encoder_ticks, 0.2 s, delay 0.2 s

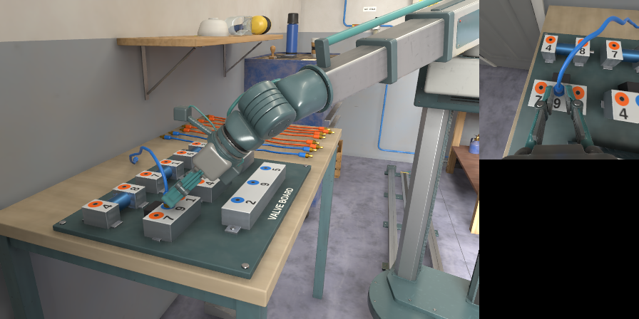R joints 21 75 141 133 -42 -48 65, 782 -402 74, 30 -64 -70, -91 -42 0, 20. Torso joints 698. Base. Camera 1192 42 355, -76 -55 -34, -59 81 0
2288,2906,141,133,1573,1506,2788,20,698,0,0,2048

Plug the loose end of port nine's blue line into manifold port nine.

2317,2944,122,114,1722,1507,2580,24,698,0,0,2048
